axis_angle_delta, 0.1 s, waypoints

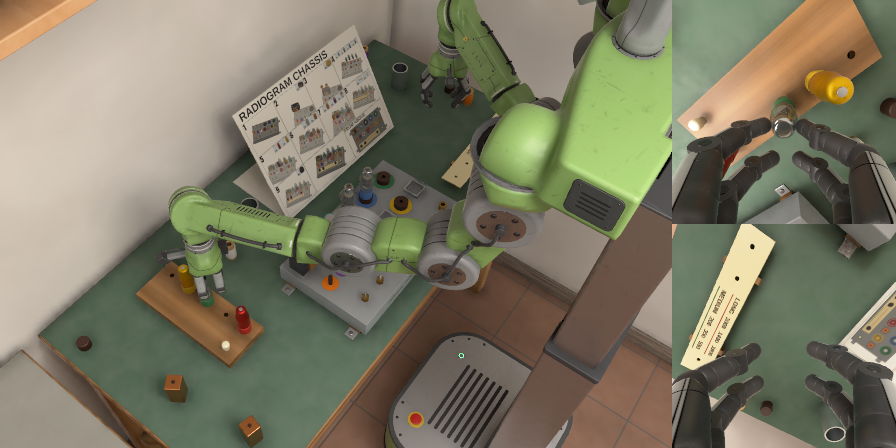R 458 -332 149, 0 0 -100, 83 56 0, 42, tips 18 -29 146, 18 29 147, -18 29 146, -18 -29 147. L 572 392 95, -1 0 -100, 77 -64 0, 22, tips 18 18 146, 18 -20 147, -18 -11 147, -18 17 147. Base. Camera -86 834 1341, 35 -47 -81, -79 -61 1

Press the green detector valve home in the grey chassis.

right position: 0.0 0.0 0.0; rotation: 0.20 -0.65 0.73 0.6; gripper: 4.2; thumb: 0.0 0.0 0.0; index: 0.0 0.1 0.0; middle: 0.0 0.0 0.0; ring: 0.0 0.1 0.0
left position: 0.0 0.1 0.1; rotation: 0.30 -0.59 0.75 0.6; gripper: 2.1; thumb: 0.0 0.0 -0.1; index: 0.0 0.1 -0.1; middle: 0.0 0.1 0.0; ring: 0.0 -0.6 0.0
base: 0.0 -0.1 0.0
